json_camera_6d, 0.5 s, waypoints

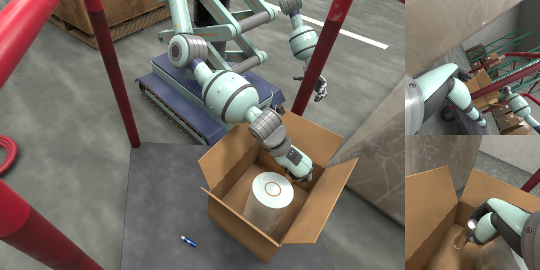R 265 108 718, 12 48 87, 80 47 -38, 21, tips 15 29 124, 24 66 125, 6 63 125, -10 43 56. L 419 -196 977, -80 30 -52, -57 -64 51, 96, tips 15 12 123, 21 -106 124, 4 -106 125, -13 -107 122. Camera 935, 1 -66 -75
{"right": {"position": [0.265, 0.108, 0.718], "rotation": [0.591, -0.737, 0.328, 0.797, 0.471, -0.378], "gripper": 0.021, "thumb": [0.015, 0.029, 0.124], "index": [0.024, 0.066, 0.125], "middle": [0.006, 0.063, 0.125], "ring": [-0.010, 0.043, 0.056]}, "left": {"position": [0.419, -0.196, 0.977], "rotation": [0.174, -0.705, -0.687, -0.573, -0.640, 0.512], "gripper": 0.096, "thumb": [0.015, 0.012, 0.123], "index": [0.021, -0.106, 0.124], "middle": [0.004, -0.106, 0.125], "ring": [-0.013, -0.107, 0.122]}}

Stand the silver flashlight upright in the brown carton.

{"right": {"position": [0.264, 0.117, 0.727], "rotation": [0.591, -0.737, 0.329, 0.797, 0.470, -0.379], "gripper": 0.006, "thumb": [0.018, 0.050, 0.118], "index": [0.022, 0.054, 0.122], "middle": [0.006, 0.055, 0.121], "ring": [-0.010, 0.043, 0.056]}, "left": {"position": [0.419, -0.196, 0.977], "rotation": [0.173, -0.706, -0.687, -0.573, -0.639, 0.512], "gripper": 0.096, "thumb": [0.015, 0.012, 0.123], "index": [0.021, -0.106, 0.124], "middle": [0.004, -0.106, 0.125], "ring": [-0.013, -0.107, 0.122]}}
